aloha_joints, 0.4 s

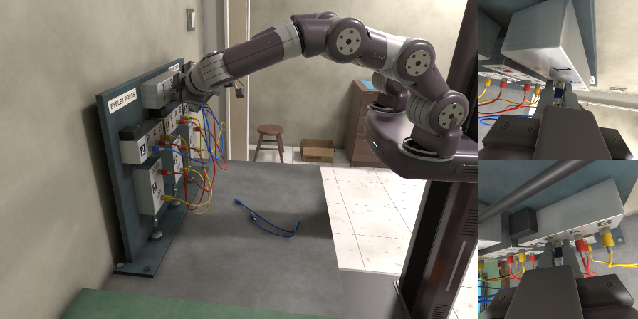R joints -16 52 -2 63 10 24 17, 718 13 303, 64 25 -73, -2 -94 -34, 18. L joints 14 42 20 48 -105 -56 151, 718 169 386, 64 -66 -39, 1 -50 86, 19. Torso joints 688. Base. Camera 428 1015 592, 13 -90 -42, -99 -14 0
[0.244, 0.729, 0.348, 0.835, -1.835, -0.972, 2.641, 0.20, -0.277, 0.915, -0.038, 1.103, 0.166, 0.410, 0.291, 0.20, 0.688, 0.000, 0.000, 0.000]

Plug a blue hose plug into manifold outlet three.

[0.237, 0.570, 0.461, 0.985, -1.758, -0.939, 2.516, 0.20, -0.299, 0.809, 0.023, 1.263, 0.185, 0.290, 0.279, 0.20, 0.688, -0.001, 0.000, 0.000]
